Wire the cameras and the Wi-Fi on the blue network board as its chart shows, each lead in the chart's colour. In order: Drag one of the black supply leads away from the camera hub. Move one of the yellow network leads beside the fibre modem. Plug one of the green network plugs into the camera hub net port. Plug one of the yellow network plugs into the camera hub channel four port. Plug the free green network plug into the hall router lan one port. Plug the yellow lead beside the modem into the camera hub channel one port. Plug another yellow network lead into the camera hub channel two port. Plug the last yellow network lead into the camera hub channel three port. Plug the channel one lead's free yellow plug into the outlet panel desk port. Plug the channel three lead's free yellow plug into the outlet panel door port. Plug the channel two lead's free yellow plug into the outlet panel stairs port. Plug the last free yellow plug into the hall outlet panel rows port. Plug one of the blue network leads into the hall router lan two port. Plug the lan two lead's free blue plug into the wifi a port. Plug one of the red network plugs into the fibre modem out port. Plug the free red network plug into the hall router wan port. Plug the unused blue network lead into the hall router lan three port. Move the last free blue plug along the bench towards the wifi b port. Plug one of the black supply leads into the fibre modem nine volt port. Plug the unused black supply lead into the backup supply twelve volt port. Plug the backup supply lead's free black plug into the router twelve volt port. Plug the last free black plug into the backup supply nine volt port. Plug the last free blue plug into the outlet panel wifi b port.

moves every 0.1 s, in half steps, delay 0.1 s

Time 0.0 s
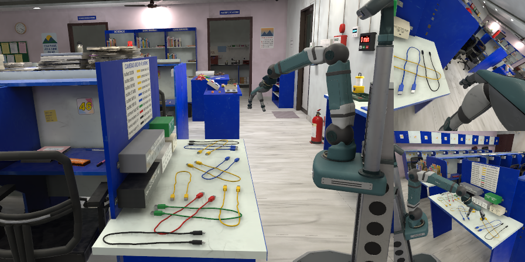C514 R580578695499600500446500584096t515488623i521606624m504606625e646506601

hold
Rm500498500
Ri498500500m500481499
Ri496500500m500456485
Ri495500500m501445462
Rm502459456
Ri498500500m502482469
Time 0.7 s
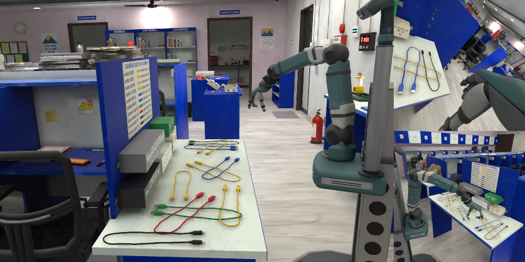C514 R580578695499600500446500584074t515488623i516605624m505548591e646506601

hold
Rm500499493
Rm500500495
R500498500
R500492500e500492500
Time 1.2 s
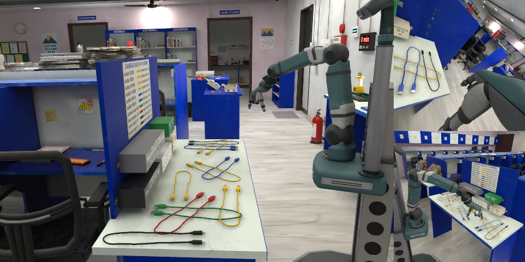C514 R580578695499600500446500584072t515488623i516605624m506544575e646506601

R500486500e500484500
R500478500e500476500
R500472500e500470500
R500464500e500462500
R500456500e500456500
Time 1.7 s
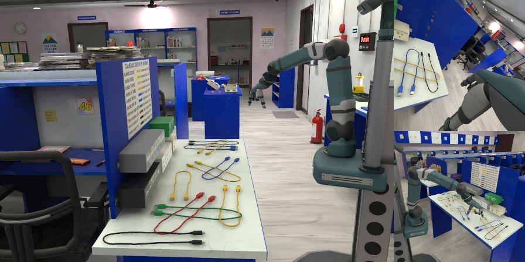C514 R580572695499600500446500584072t515488623i516605624m506544574e646500601

R500450500e500454500
R500444500e501454497
R500446500e501456497
R500452500e500458500
R500456500e500458500
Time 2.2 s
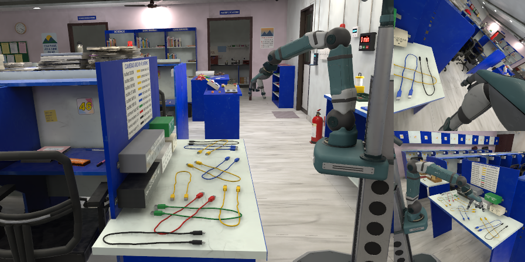C514 R580559695499600500446500584072t515488623i516605624m506544574e646488600

R500458500e500456500
R500456500e500456500
R500460500e500456500
R500456500e500456500
R500454500e500456500
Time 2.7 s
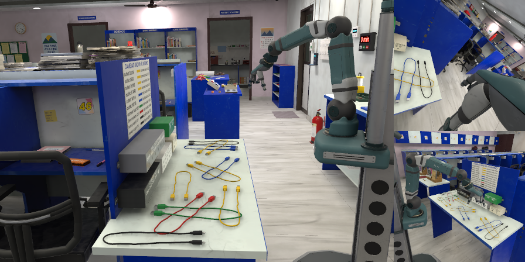C514 R580549695499600500446500584072t515488623i516605624m506544574e647479600

R501456502e500456500
R500456500e500456500
R500456500e500456500
R500456500e500456500
R500458500e498456501
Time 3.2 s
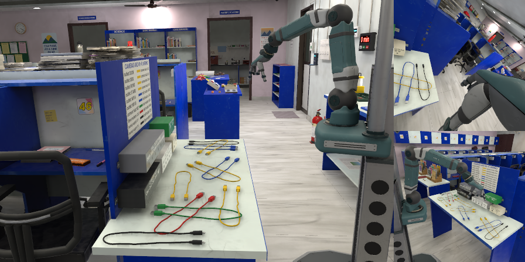C514 R580537695499600500446500584072t515488623i516605624m506544574e647468600

R500456500e500456500
R500456500e500456500
R500458500e500456500
R500456500e500456500
R500458500e500456500
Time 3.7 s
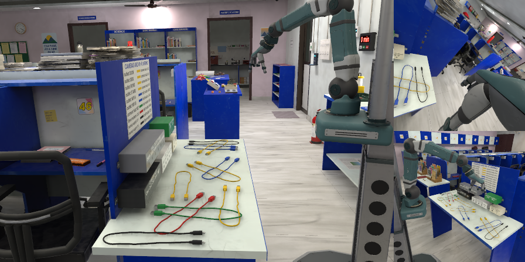C514 R580526695499600500446500584072t515488623i516605624m506544574e646457600

R500454500e500456500
R500458500e500456500
R500456500e500456500
R500458500e500456500
R500456500e500456500
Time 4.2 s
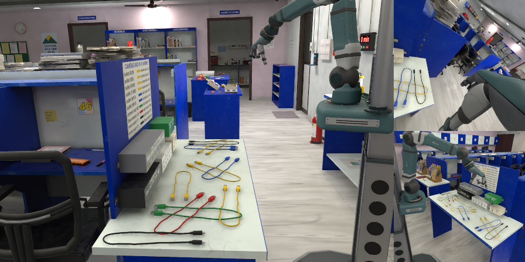C514 R580513695499600500446500584072t515488623i516605624m506544574e646443600

R500454500e500456500
R500456500e500456500
R500456500e500456500
R500456500e500456500
R500454500e500456500
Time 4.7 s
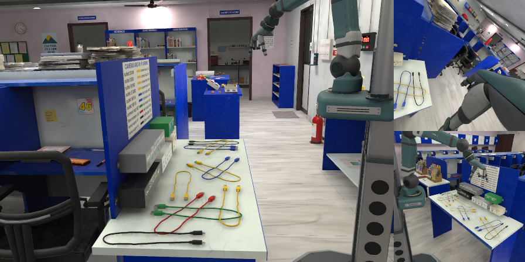C514 R580502695499600500446500584072t515488623i516605624m506544574e647431600

R500458500e500456500
R500458500e500456500
R500460500e499456503
R500464500e499456503
R500472500e499462503
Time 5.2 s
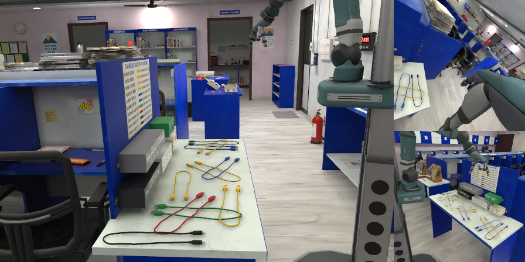C514 R580491695499600500446500584072t515488623i516605624m506544574e646420600

R500480500e499474503
R500488500e500486500
hold
hold
hold
B500500496
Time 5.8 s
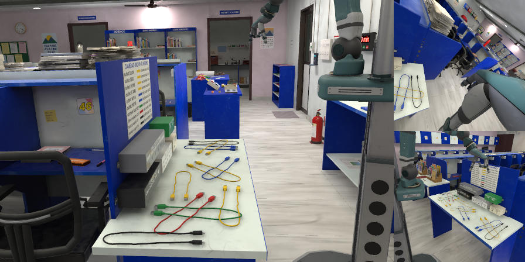C514 R580489695499600500446500584072t515488623i516605624m506544574e646416601

B500500485
B500500470
R501500502 B500500456
R501500504 B500500443
B500500433
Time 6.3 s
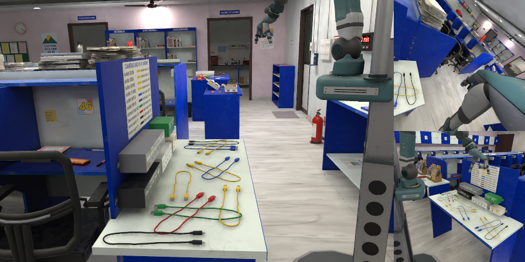C514 R594489704499600500456500590072t515488623i516605624m506544574e648416603

R503498501 B500500426
B500500423
B500500423
B500500426
B500500432
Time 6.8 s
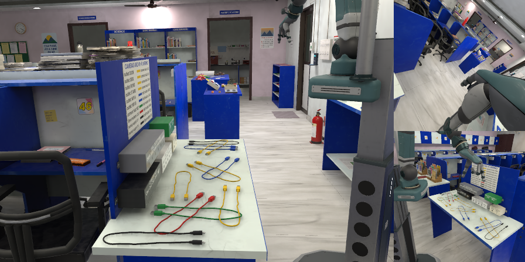C514 R625488718500600500479500598072t515488623i516605624m506544574e652416606

B500500441
B500500452
R500500500 B500500466
R499500499 B500500481
B503500494
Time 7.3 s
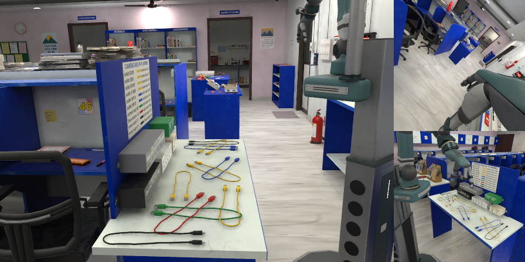C514 R649488724499600500497500600072t515488623i516605624m506544574e657416609

R498500499 B513500500
B528500502
B542500501
B553500501
B560500500
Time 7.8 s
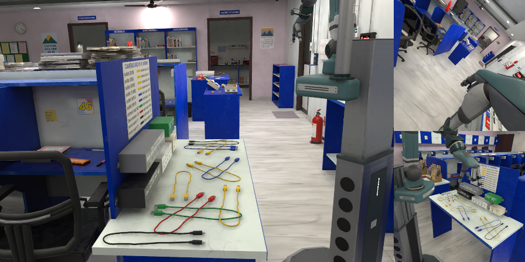C514 R640489736499600500497500600072t515488623i516605624m506544574e648416621

R500498500 B563500500
B563500500
B559500501
B551500501
B540500500
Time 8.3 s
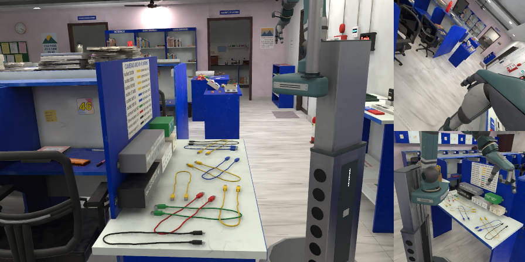C514 R621489762499600500497500600072t515488623i516605624m506544574e630416646

B526500500
B512500501
B503500506
B500500514
B500500526
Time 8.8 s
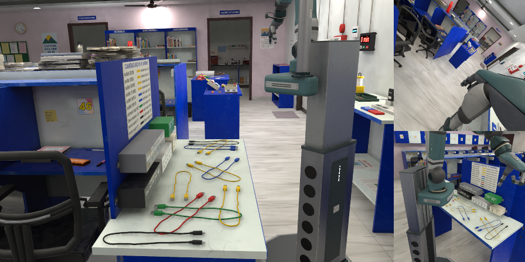C514 R615488766499600500495500600072t515488623i516605624m506544574e625416652

B501500538
R497500500 B503500549
R499500499 B503500557
B503500565
B503500571
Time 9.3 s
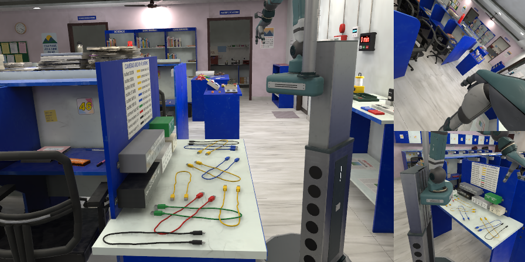C514 R590488762499600500478500597072t515488623i516605624m506544574e621416651

B504500577
R499500498 B504500581
B505500584
B505500584
B504500583
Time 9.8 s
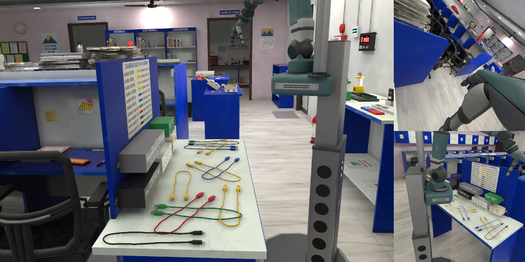C514 R552488745499600500451500587072t515488623i516605624m506544574e613416647

R498500501 B504500581
B504500577
B504500570
R500500500 B503500564
B503500555
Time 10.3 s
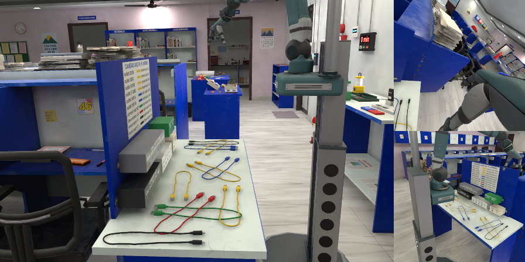C514 R523488720500600499430500571072t515488623i516605624m506544574e608416642

B503500546
B502500536
R498500502 B501500526
R500500502 B501500514
R502500502
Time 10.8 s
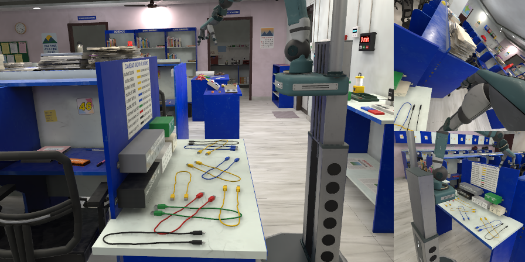C514 R513488707500600499422500562072t515488623i516605624m506544574e606416640

hold
hold
hold
B500500500 E500502
E496519
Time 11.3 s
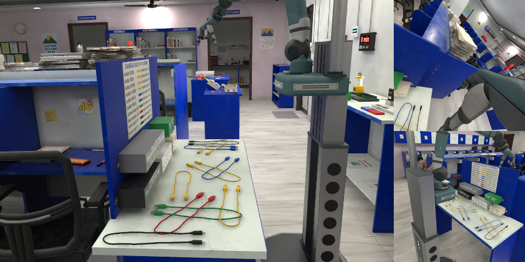C514 R513488707500600499422500562072t515488623i516605624m506544574e606416640

E489548
E482578
E479593
E481585
E487558
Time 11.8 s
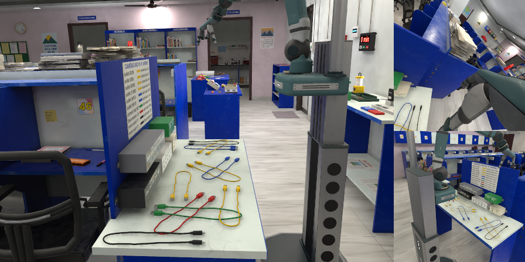C514 R513488707500600499422500562072t515488623i516605624m506544574e606416640

hold
hold
hold
hold
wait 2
R489510485502494500500
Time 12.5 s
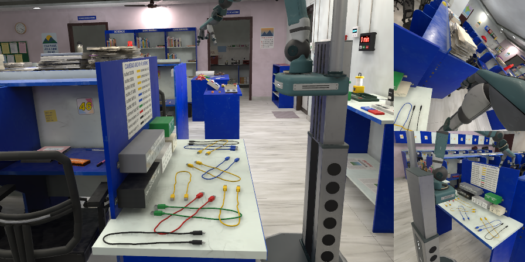C514 R513488707500600499422500562072t515488623i516605624m506544574e606416640

R475520468504486500500
R453536440506476498500
R435548417506468498500
R424560402508462497500
R421564394510458499500
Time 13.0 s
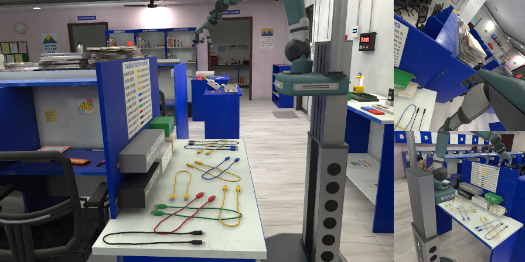C514 R505495697501600503413499549072t515488623i516605624m506544574e603417640

R423564388510458499500
R428564381508460499500
R438564375508460501500
R452562369510460503500
R463562364510458503500
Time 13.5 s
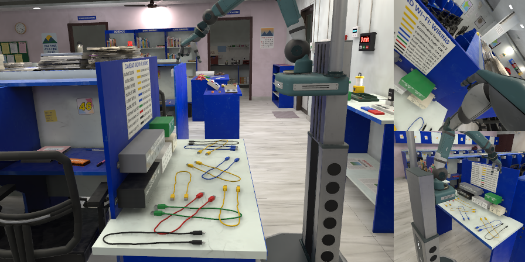C514 R486512670500599512401498515072t515488623i516605624m506544574e591419640

R469562362508460501500
R471562362508460501500
R477564361508460503500
R489562360508460503500
R503562359508460503500
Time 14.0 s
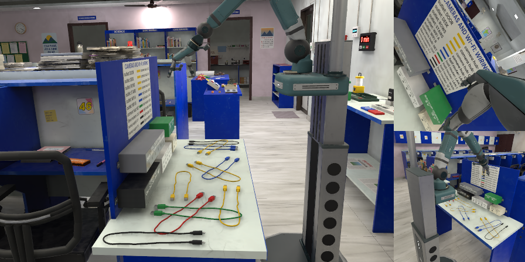C514 R478529634492598520403497475072t515488623i516605624m506544574e578424633

R515560358508460505500
R523560360508460505500
R529560361508460505500
R533560361508458505500
R541560364508460505500
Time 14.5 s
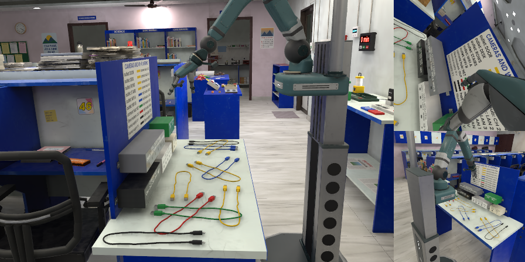C514 R481543604482596523416497446072t515488623i516605624m506544574e572428624

R552560368507460508500
R564558375507460508500
R577556378507458508500
R583556381507458508500
R587556385507458508500
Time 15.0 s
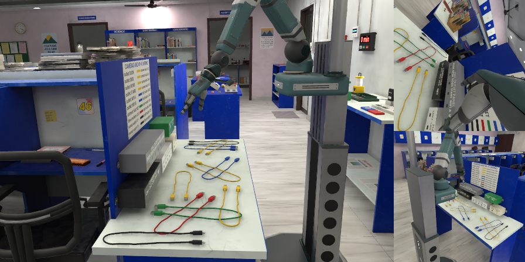C514 R496559570467592521444498417072t515488623i516605624m506544574e567436605

R590556391507458508500
R596556394505458510500
R607554405505458510500
R616552415505458510500
R622552422505458510500
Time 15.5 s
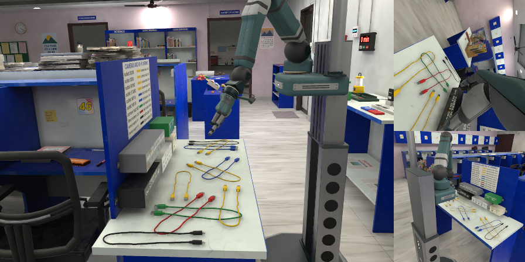C514 R516572547455588513474501403072t515488623i516606624m506544574e569442591

R625552426503458510500
R618552422503458510500
R606554415501460510500
R578558400499466508500
R553562385496472506500
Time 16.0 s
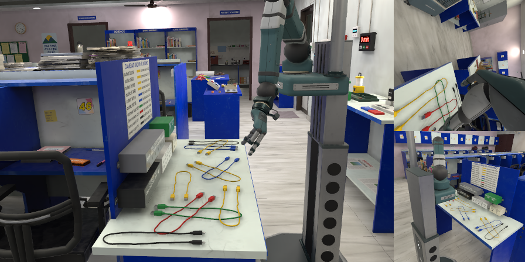C514 R546587525444583496513504401072t515488623i516605624m506544574e579456570

R540564376496476506500
R536566373494480506500
R539564379492482505500
R541562390492484505500
R538548417494486504500
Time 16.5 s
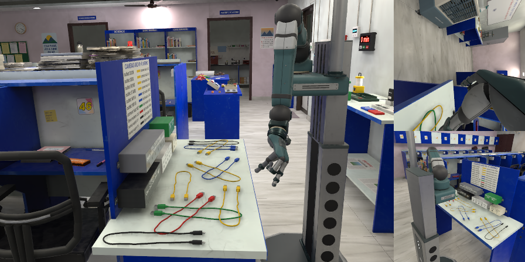C514 R555603494442579482531502405072t515488623i516606624m506544574e585478556

R530532443496490502500
R518514471
R509506489498498500500
hold
hold
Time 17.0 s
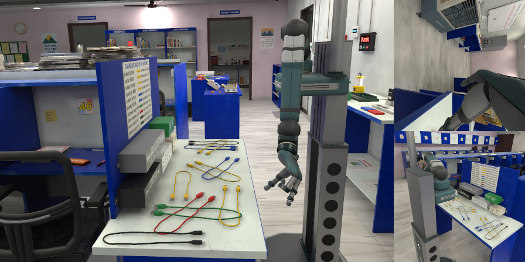C514 R559609483441578477536500407072t515488623i516605624m506544574e588485554

hold
hold
B503500500
B511500499
B523500499
R496500500 B536500498
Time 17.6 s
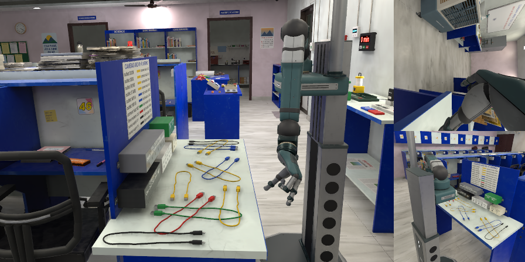C514 R557609484441578477536500407072t515488623i516605624m506544574e583485554

B547500498
B556500497
B562500496
B566500496
B569500496
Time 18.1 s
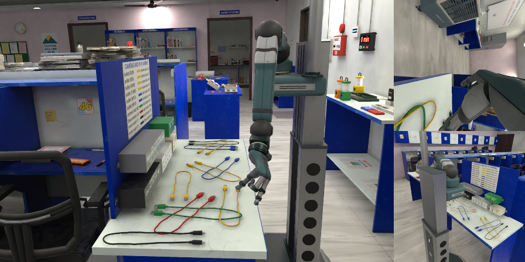C514 R528609487441578478535500406072t515488623i516605624m506544574e554485557

B568500496
B565500495
B559500496
B551500496
B541500497
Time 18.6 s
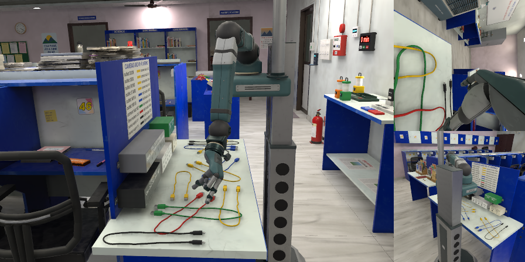C514 R493609491441578479534500406072t515488623i516605624m506544574e521485561

B530500498
B517500499
hold
hold
hold
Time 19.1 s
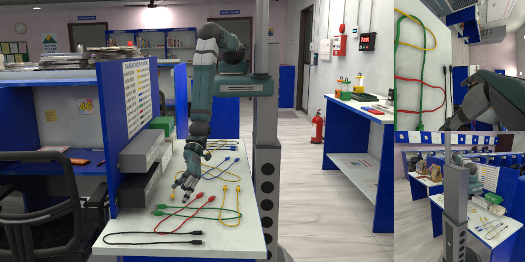C514 R481609492441578479533500406072t515488623i516605624m506544574e512485562

hold
hold
hold
hold
R497506488t500510501i500490501
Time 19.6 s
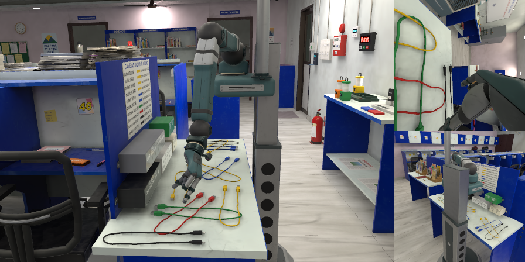C514 R482609492441578479533500406072t515488623i516605624m506544574e512485562

R491512473t500512501i500489501
R487524451t500513501i500487500
R483534435t500510497i499487490
R483546437t500511490i500486484
R486550447t501513483i501489484
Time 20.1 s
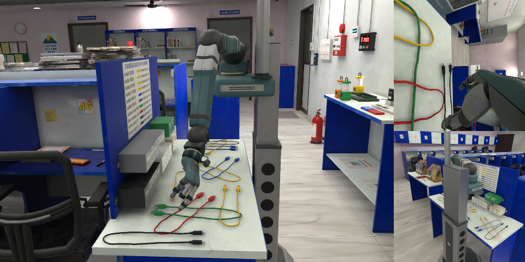C514 R479615481441578479534500406045t515505623i515585620m506544574e512498560

R492546467i501490491
R498534482t501511491i501491497
R501518494t500509497i500495500
Rt500503499i501497500
R502500500t500502499i500499500
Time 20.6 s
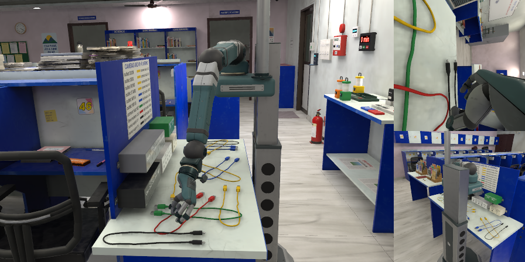C514 R477624475441578479534500406021t517521607i517571608m506544574e513508560

R502500500500500500500
Rt500502500
Rt500501500i500498500
R500502502t500504500i500495500
R500510502t501504500i501495500
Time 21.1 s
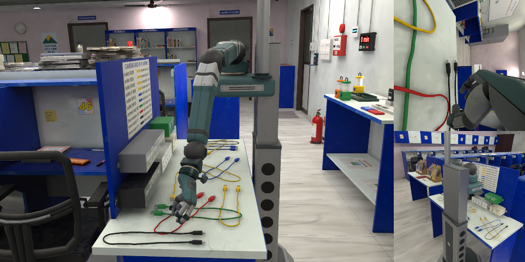C514 R477624475441578479534500406019t517523606i517569608m506544574e513508560

R498520502t501504500i501495500
R498534502i500496500
R498538500t500502500
R500534502t500503500
R500520502t500503500i500499500
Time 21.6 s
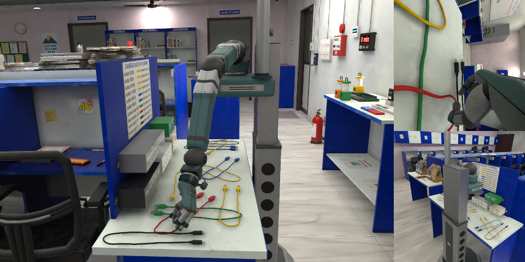C514 R477632475441578479534500406010t517529606i518563608m506544574e513517561

R500508500t500503498i501496498m500500499
R500502500t500502500i500499500m500499500
Rt500502499i500497499m500500499
Rt500500501i499502501m500500501
hold
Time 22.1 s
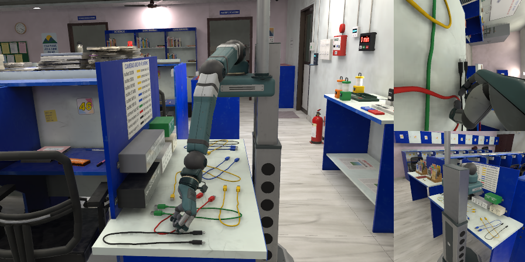C514 R477633476441578479534500406005t517532606i518561607m506543573e513518562

hold
R500502500
R500504500
R500506500
R500506500
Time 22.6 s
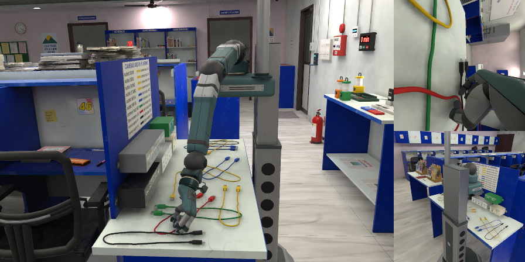C514 R477634475441578479534500406007t517532606i518563608m506543575e513519562

R500508500
R500510502
R500500500
R500500502
hold
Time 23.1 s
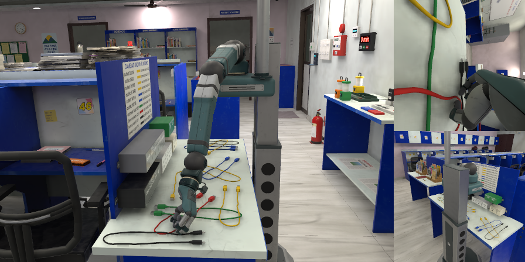C514 R477634475441578479534500406006t517532606i518563608m506543575e513519562

hold
hold
hold
hold
Rt501505500i501495500
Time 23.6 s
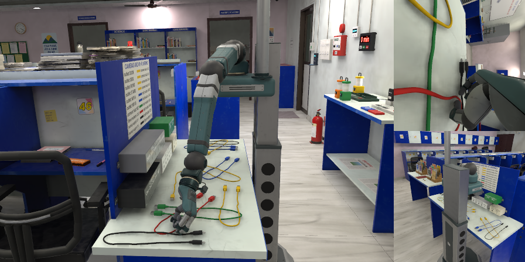C514 R477634475441578479534500406007t517532606i518563608m506543575e513519562

hold
Rt500504500
Ri501495500
Ri500495500
Rt500501500i500495500
